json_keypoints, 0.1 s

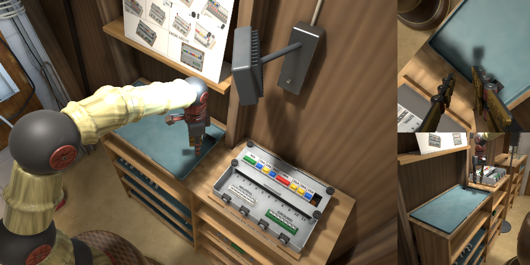R 554 -63 87, 2 0 -100, 74 68 1, 33. Base. Camera 81 -398 919, 51 35 -79, 55 -83 -1
{"arm": {"points": [552.6, -62.5, 207.4, 535.1, -80.5, 87.1, 573.8, -45.0, 87.6]}, "base": [0.0, 0.0, 0.000]}

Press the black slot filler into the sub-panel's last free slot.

{"arm": {"points": [552.0, -63.1, 207.5, 534.5, -81.1, 87.2, 573.3, -45.5, 87.8]}, "base": [13.8, -9.8, 0.000]}
